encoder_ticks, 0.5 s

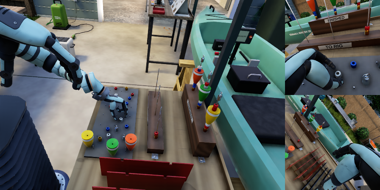R joints 146 91 -99 123 -108 96 -149, 408 -229 446, 0 0 -100, 100 0 0, 81, tips 13 -10 103, 18 89 104, 3 90 105. L joints 34 32 -39 102 33 -74 106, 541 96 21, 17 -47 -87, -94 -34 0, 16, tips 13 -19 104, 13 -59 106, 5 -36 62. Torso joints 240. Base. Camera 515 -477 616, 15 76 -63, 99 -14 7
3709,3085,926,3446,820,3144,352,81,13,-10,103,18,89,104,3,90,105,2437,2409,1602,3208,2429,1203,3255,16,13,-19,104,13,-59,106,5,-36,62,240,0,0,2048

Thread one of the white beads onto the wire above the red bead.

3709,3085,926,3446,820,3144,352,81,13,-10,103,18,89,104,3,90,105,2436,2401,1596,3191,2413,1219,3252,3,13,-26,104,14,-46,106,5,-36,62,240,0,0,2048
